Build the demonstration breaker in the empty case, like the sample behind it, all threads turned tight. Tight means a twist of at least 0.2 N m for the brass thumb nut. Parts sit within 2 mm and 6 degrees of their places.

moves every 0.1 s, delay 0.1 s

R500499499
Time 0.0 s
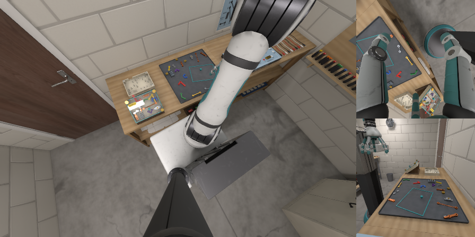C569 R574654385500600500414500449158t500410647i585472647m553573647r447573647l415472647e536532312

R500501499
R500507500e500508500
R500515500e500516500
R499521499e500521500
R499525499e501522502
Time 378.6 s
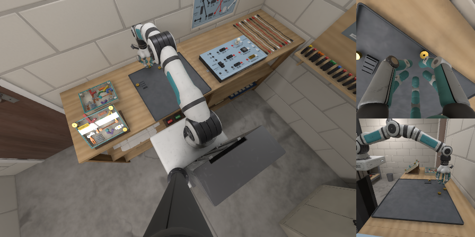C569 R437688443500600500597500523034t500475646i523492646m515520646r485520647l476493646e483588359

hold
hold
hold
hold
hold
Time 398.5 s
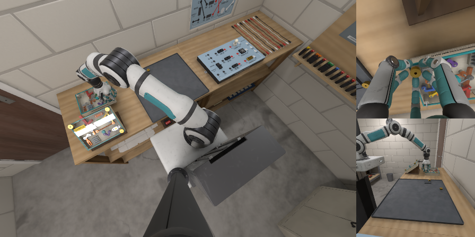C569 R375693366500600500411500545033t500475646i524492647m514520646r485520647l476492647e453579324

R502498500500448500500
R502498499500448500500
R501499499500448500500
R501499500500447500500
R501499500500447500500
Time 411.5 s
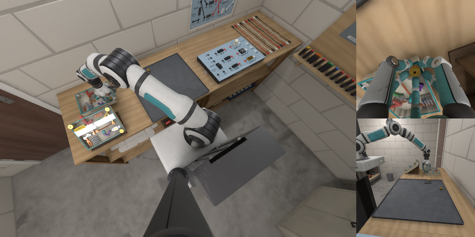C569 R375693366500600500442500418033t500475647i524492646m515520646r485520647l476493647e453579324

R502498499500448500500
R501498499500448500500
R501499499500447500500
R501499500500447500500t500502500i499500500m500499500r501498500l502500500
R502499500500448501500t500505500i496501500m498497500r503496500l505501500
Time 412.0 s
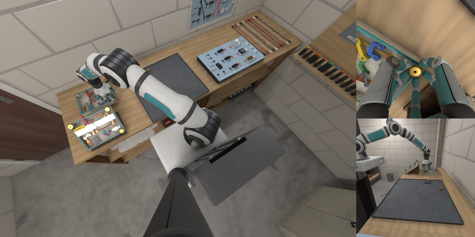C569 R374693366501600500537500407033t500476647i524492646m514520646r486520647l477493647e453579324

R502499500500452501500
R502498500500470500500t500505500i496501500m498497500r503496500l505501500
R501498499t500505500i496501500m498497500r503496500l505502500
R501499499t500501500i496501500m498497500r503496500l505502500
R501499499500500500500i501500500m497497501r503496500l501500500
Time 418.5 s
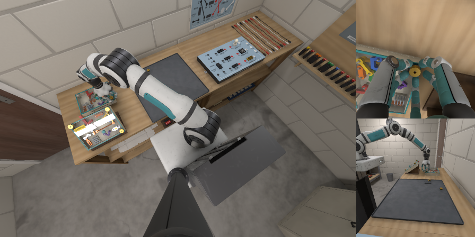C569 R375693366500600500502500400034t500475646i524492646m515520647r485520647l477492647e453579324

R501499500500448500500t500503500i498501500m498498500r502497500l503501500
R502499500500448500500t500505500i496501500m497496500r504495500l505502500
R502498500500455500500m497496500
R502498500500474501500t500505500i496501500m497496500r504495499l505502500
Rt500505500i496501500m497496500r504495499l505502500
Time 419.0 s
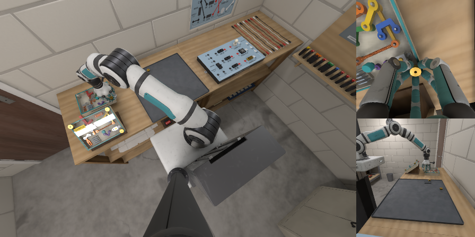C569 R375693366500600500574500433024t500479647i520493647m512516647r489516647l481494647e453579324

R501499499500499500500t500500499i501500500m497496500r503495500l505502500
Rt500499500i501500500r500500499l501500500
Rt500505498i494502497m496495497r503495497l506502497
R501499500500507500500t500511495i486504493m493491493r506491493l511503493
R501499500500527500500t500515493i481506490m489486489r510486490l517505489
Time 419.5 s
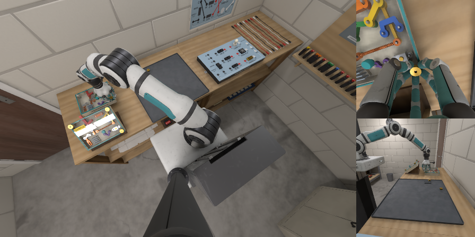C569 R375693366500600500572500431019t500481647i519494646m511514647r490513646l483495647e453579324

R501499499500544501500i482505490m488485489r510486490l518505489
R502498499500551501500
R502498499500552500500l517503490
R502498499500553500500t500514493m489487490l518503490
R502498499500553500500
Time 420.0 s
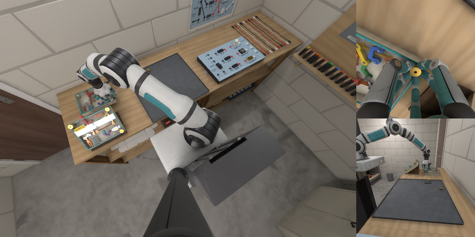C569 R375693366500600501489501401018t500481647i518494646m511513646r490512646l484496646e453579323

R503498499499552500500
R503498499499552500500
R503498499500552500500
R503498498500552500500
R503498498499553500500i483503491r512487491l519503489
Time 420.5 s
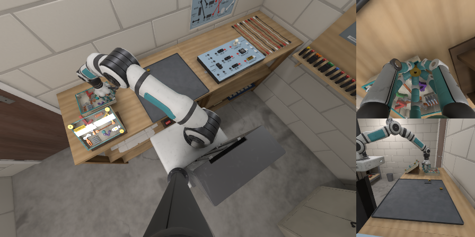C569 R375693366500600501411500454018t500481647i518495646m510514646r490512646l483495647e453579323

R503498498499553500500
R503498498499552500500
R503498497499552500500
R502498497500553500500
R502498497500553500500r512486489l520501489
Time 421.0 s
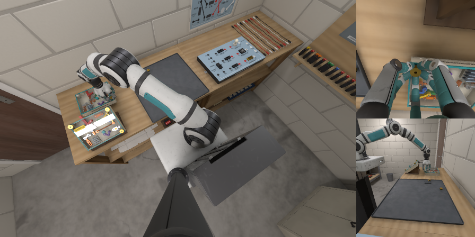C569 R375693366500600501413499550018t500482647i518495646m510514646r490513647l483496647e453579323

R502498497499552500500
R502498497499552500500
R502498497499552500500i483502491m488486489
R501498497500552500500
R501498497500552500500
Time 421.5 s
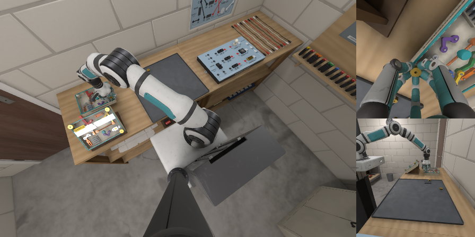C569 R375694366500600501494499600018t500482646i518495646m510514646r491513646l484496647e453579323

R501498497500552501500
R501498497500553501500
R500498498499553500500l519499489
R500498498499552500500
R500498498500552501500
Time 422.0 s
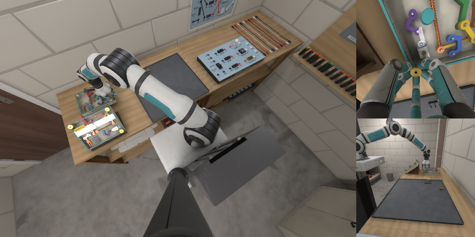C569 R375694366500600500580500560018t500482647i518494646m512514646r492514646l484497646e453579324

R500498498501553501500
R500498498500553500500i483504490m485487489r509485490l519498490
R500497499500551500500
R500497499500535500500i483507490m482489489r506485491l518495490
R501498500500514501500
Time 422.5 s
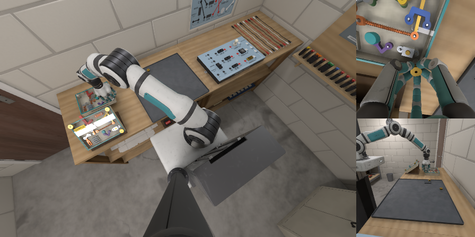C569 R375694365500600500597500476019t500482647i518491646m515512647r495515645l485498646e453579324

Ri484511490m480490489r502484492l518493491
R501497500500501500500
Rt501513492i484512489m479490488r501483491
Rt501511494i485508492m486488490r502485493l513501493
Rt500505498i494504497m496494497r501494498l505501498
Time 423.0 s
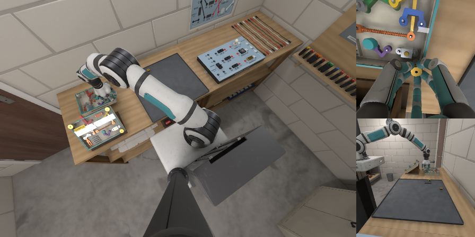C569 R375694365500600500597500474018t500482646i518491646m508516646r495515646l487491646e453579324

Rt500499500i500499500m503499500r501500500l499501500
Rm503499500r500500499
Rt500499500i501500500m503499500r499500500l499500500
Rm502500499r499500499l499500499
Rt500498499i502500499m503501499r498501499l498499499
Rt500494499i506499499m504504499r494505499l493498499
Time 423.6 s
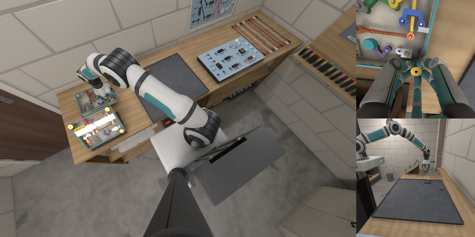C569 R375693366500600500596500474023t500480647i520490647m513516647r494517646l484492646e453579324

Rt500492499i507500500m504506500r490507500l491499500
Rt500495500m502505500r492505501l492500501
Ri502501500r495502501
Ri500501500r498500501
hold
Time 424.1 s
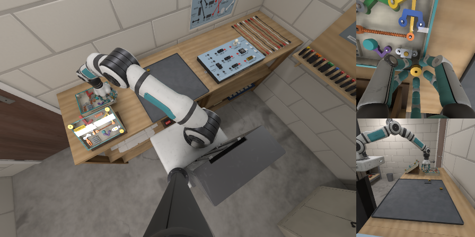C569 R375693366500600500596500473038t500473646i526491646m516522646r485522646l475491646e453579324

hold
R502495500i500501500
R502491500
R501486500
R502483500t500501500i499500500m499499500r501498500l501501500
R505483503500499500500i498501499r501498499
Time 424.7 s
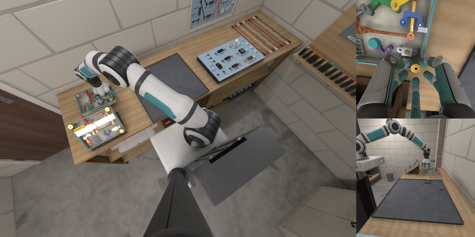C569 R375688366500600500596500473038t500473646i526492646m516522646r485522647l475491646e454576323

R510485509500496500500t500505498i492502497m495494497r505493497l507503497
R519491519500489500500t500502500i498500500m499499500r500499500l501500500
R527497529500481500500t500504498i496501498m497496498r503496498l505502498
R535500538500471500500t500499501i503499502m502502502r498502502l497499502
R541501544500463500500m501502501
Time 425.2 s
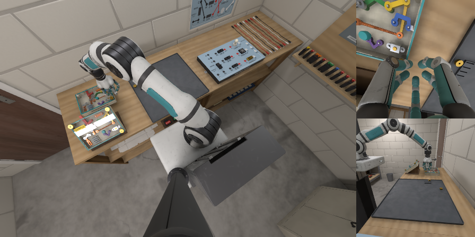C569 R386685378500600500600500502029t500477645i521493645m513518645r487518645l479493645e460571329

R542501545500460500500
R539500543500458500500i501500501
R537501540500458500500
R536501539500458500500
R536501538501458500500
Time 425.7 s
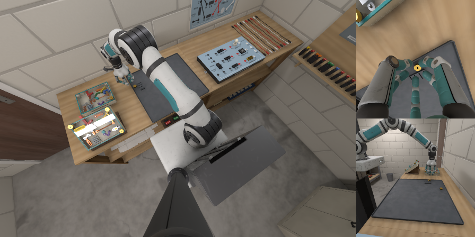C569 R406686402500600499569501572033t500475646i524492647m515520646r486520647l476492647e469571340

R536500538501458500500
R535500538501458500500
R535501538500458500500
R536501539500458499500
R537500541501458500500
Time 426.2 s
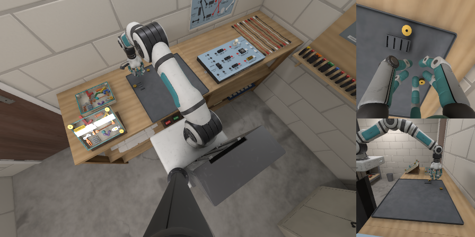C569 R425687423500600500497500600033t500475646i524492647m515521646r486520647l476492647e478576350

R539501541501458500500
R540501542500460500500
R539502542500463500500
R534503537501470500500
R528505529501478500500
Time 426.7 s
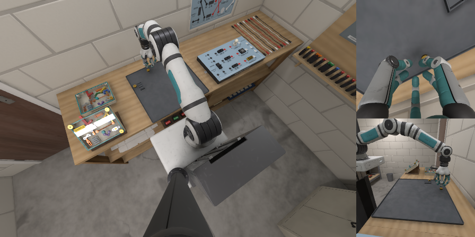C569 R445688445500600500433500575033t500475646i524492647m515521646r486520647l476492647e487587360

R519507520501487500500
R511509511500494500500
R505506504
R502502501501499500500
R501500499
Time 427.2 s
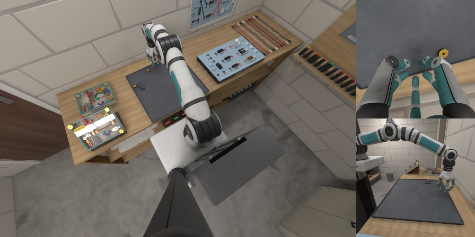C569 R451692452500600500424500565033t500475646i524492647m515521646r486520647l476492647e489594364

hold
hold
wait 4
R500499499
hold
hold
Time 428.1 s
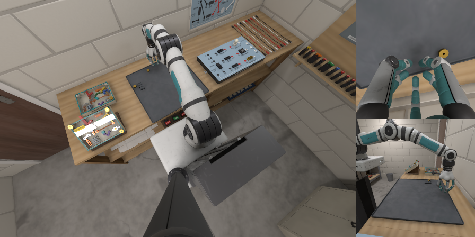C569 R451692452500600500424500565033t500475646i524492647m515521646r486520647l476492647e489593364

hold
R500495499
R499491498500499500500
R494492495500493500500
R489495492500486500500
R485498490500477500500
